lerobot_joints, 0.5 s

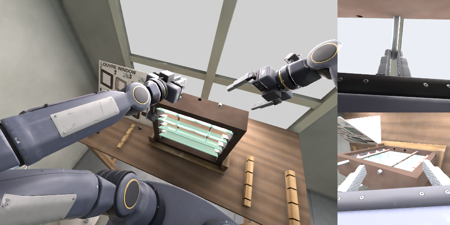R joints 9 20 33 86 -1 67 -164, 476 -67 379, 11 54 -84, 10 -84 -53, 110. L joints 13 -19 26 133 34 -1 134, 435 150 416, 91 -25 -34, 26 96 0, 11. Torso joints 503. Base. Camera 41 29 751, 57 24 -78, 39 -92 0
{"right_j1.pos": 9.2, "right_j2.pos": 19.8, "right_j3.pos": 32.6, "right_j4.pos": 85.7, "right_j5.pos": -1.1, "right_j6.pos": 66.9, "right_j7.pos": -163.8, "right_grip.pos": 100, "left_j1.pos": 13.4, "left_j2.pos": -19.5, "left_j3.pos": 26.4, "left_j4.pos": 132.7, "left_j5.pos": 33.8, "left_j6.pos": -1.0, "left_j7.pos": 134.5, "left_grip.pos": 10, "t1.pos": 503.0, "forward.pos": 0.0, "left.pos": 0.0, "turn_left.pos": 0.0}

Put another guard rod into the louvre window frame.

{"right_j1.pos": 9.2, "right_j2.pos": 19.7, "right_j3.pos": 32.6, "right_j4.pos": 85.8, "right_j5.pos": -1.1, "right_j6.pos": 66.9, "right_j7.pos": -163.8, "right_grip.pos": 100, "left_j1.pos": -4.5, "left_j2.pos": -13.1, "left_j3.pos": 10.1, "left_j4.pos": 138.9, "left_j5.pos": 26.1, "left_j6.pos": -12.8, "left_j7.pos": 138.2, "left_grip.pos": 5, "t1.pos": 503.0, "forward.pos": -0.1, "left.pos": -0.1, "turn_left.pos": 0.0}
